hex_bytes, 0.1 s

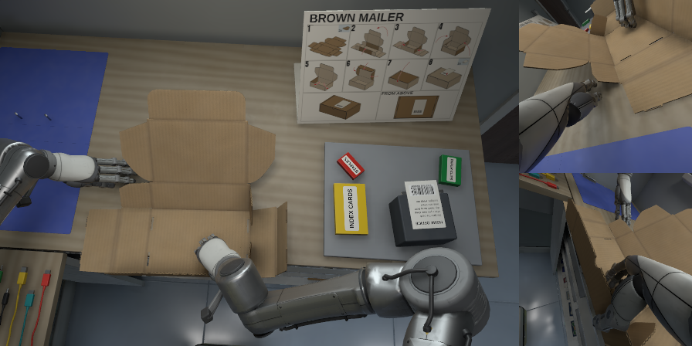R -94 998 110, 9 99 -11, -63 14 77, 64, tips 12 12 134, 25 93 135, 6 90 135, -11 90 131. L -426 1016 317, -10 99 -2, -97 -10 -22, 39, tips 30 -105 101, 29 -154 104, 5 -165 110, -19 -156 105. Base. Camera 1882, 0 94 33, 100 0 0

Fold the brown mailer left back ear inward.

80080080080080080055B8008008007FF7F38058008008008008008008938287DE81C80580FA0B800800800800800800800800800800800800800800800
